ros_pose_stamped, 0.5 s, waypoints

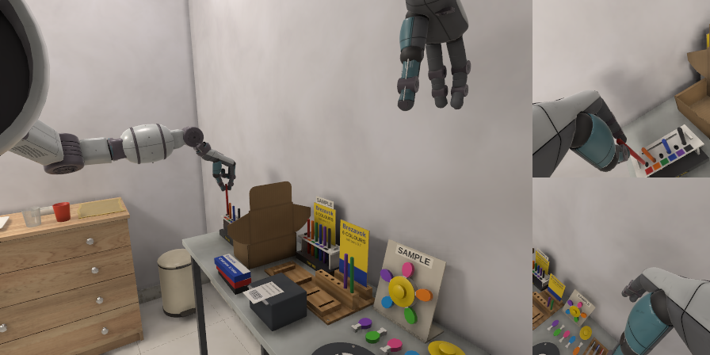R 601 -414 547, 0 0 -100, 100 0 0, 119, tips 21 -14 152, 30 130 154, 6 130 155. L 791 477 223, 2 -4 -100, -98 19 -3, 0, tips 21 -45 153, 24 -69 155, 9 -56 79. Base. Camera 77 -639 542, 63 75 -21, 76 -65 -4
right_pose: {position: {x: 0.6010, y: -0.4143, z: 0.5467}, orientation: {x: 0.707, y: 0.707, z: 0.000, w: 0.001}}
right_gripper: {position: 0.1190}
right_thumb: {thumb_x: 0.0213, thumb_y: -0.0136, thumb_z: 0.1519}
right_index: {index_x: 0.0300, index_y: 0.1296, index_z: 0.1536}
right_middle: {middle_x: 0.0057, middle_y: 0.1303, middle_z: 0.1545}
left_pose: {position: {x: 0.7908, y: 0.4766, z: 0.2229}, orientation: {x: 0.636, y: -0.772, z: 0.022, w: 0.002}}
left_gripper: {position: 0.0000}
left_thumb: {thumb_x: 0.0213, thumb_y: -0.0447, thumb_z: 0.1529}
left_index: {index_x: 0.0244, index_y: -0.0692, index_z: 0.1550}
left_middle: {middle_x: 0.0089, middle_y: -0.0559, middle_z: 0.0788}
base: {forward: 0.0000, left: 0.0000, turn_left: 0.000}

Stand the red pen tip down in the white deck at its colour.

right_pose: {position: {x: 0.6012, y: -0.4147, z: 0.5462}, orientation: {x: 0.707, y: 0.707, z: 0.000, w: 0.001}}
left_pose: {position: {x: 0.7897, y: 0.4756, z: 0.1732}, orientation: {x: 0.636, y: -0.772, z: 0.021, w: 0.002}}
left_thumb: {thumb_x: 0.0224, thumb_y: -0.0571, thumb_z: 0.1487}
left_index: {index_x: 0.0266, index_y: -0.0565, index_z: 0.1498}
left_middle: {middle_x: 0.0089, middle_y: -0.0560, middle_z: 0.0789}
base: {forward: 0.0000, left: 0.0001, turn_left: 0.000}
